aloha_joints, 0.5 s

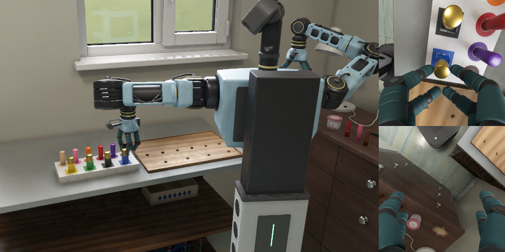R joints 121 57 -96 107 112 -105 -4, 422 -240 1121, 0 0 -100, 57 82 0, 112, tips 19 -66 131, 19 66 131, -19 66 131, -19 -66 131. L joints 76 108 -94 122 84 -74 -137, 299 459 867, -1 0 -100, 88 47 -1, 24, tips 20 20 130, 19 -20 131, -19 -9 127, -19 9 127. Torso joints 680. Base. Camera -1201 407 1552, 92 -12 -36, -11 -99 3
[1.327, 1.886, -1.643, 2.135, 1.468, -1.286, -2.389, 0.22, 0.020, 0.020, 0.130, 0.019, -0.020, 0.131, -0.019, -0.009, 0.127, -0.019, 0.009, 0.127, 2.115, 0.999, -1.670, 1.859, 1.962, -1.830, -0.062, 1.00, 0.019, -0.066, 0.131, 0.019, 0.066, 0.131, -0.019, 0.066, 0.131, -0.019, -0.066, 0.131, 0.680, 0.000, 0.000, 0.000]

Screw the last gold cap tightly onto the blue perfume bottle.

[1.366, 1.913, -1.539, 2.157, 1.537, -1.411, -2.404, 0.52, 0.019, 0.038, 0.131, 0.019, -0.038, 0.131, -0.019, -0.038, 0.131, -0.019, 0.038, 0.131, 2.115, 0.999, -1.670, 1.860, 1.962, -1.830, -0.062, 1.00, 0.019, -0.066, 0.131, 0.019, 0.066, 0.131, -0.019, 0.066, 0.131, -0.019, -0.066, 0.131, 0.680, 0.000, 0.000, 0.000]
